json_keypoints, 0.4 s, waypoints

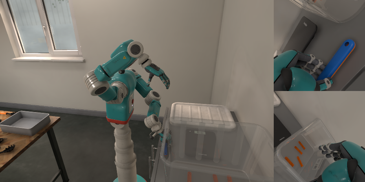R 285 -271 416, 0 0 -100, 100 0 0, 63, tips 10 -8 81, 14 69 82, 3 70 83, -8 70 80, -19 69 68. L 312 -157 16, 0 0 -100, -100 0 0, 13, tips 10 -19 82, 14 -42 83, 2 -42 83, -8 -41 81, -19 -38 72. Camera 378 -898 681, -25 88 -41, 97 25 -5
{"right": {"points": [285.1, -270.8, 536.4, 243.2, -270.6, 416.5, 326.6, -270.6, 416.3], "thumb": [9.8, -7.6, 81.3], "index": [13.9, 69.4, 82.1], "middle": [2.6, 69.8, 82.7], "ring": [-8.3, 70.1, 80.3], "little": [-18.6, 68.6, 67.6]}, "left": {"points": [312.9, -156.9, 135.8, 296.1, -156.9, 15.9, 328.6, -157.0, 15.8], "thumb": [10.0, -19.3, 82.0], "index": [13.7, -41.9, 82.8], "middle": [2.2, -41.7, 83.2], "ring": [-8.2, -40.8, 80.6], "little": [-18.7, -38.0, 72.4]}}

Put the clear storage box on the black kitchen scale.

{"right": {"points": [285.4, -270.9, 536.4, 243.3, -270.6, 416.5, 326.7, -270.6, 416.2]}, "left": {"points": [301.0, -156.9, 136.1, 290.4, -156.9, 16.1, 310.4, -156.8, 16.0], "thumb": [10.0, -20.8, 81.6], "index": [13.8, -41.4, 82.3], "middle": [2.2, -41.7, 82.7], "little": [-18.6, -37.9, 72.4]}}
